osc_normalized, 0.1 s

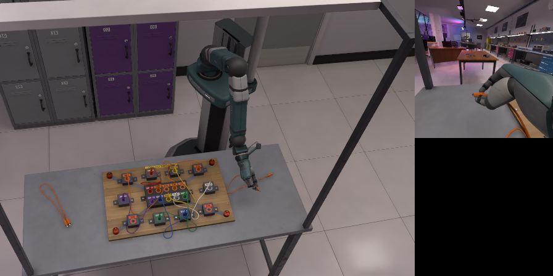R 268 612 108, -20 65 -73, 82 52 24, 1, tips 15 36 124, 16 58 125, 6 45 63. Base. Camera 1314 1243 1846, -46 -44 -77, -76 64 10

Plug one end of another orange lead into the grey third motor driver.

[0.053, -0.027, 0.021, -0.067, -0.082, 0.040, 1.00, 0.000, -0.019, 0.007, 0.000, 0.019, 0.006, 0.000, 0.000, 0.000, 0.000, 0.000, 0.000]
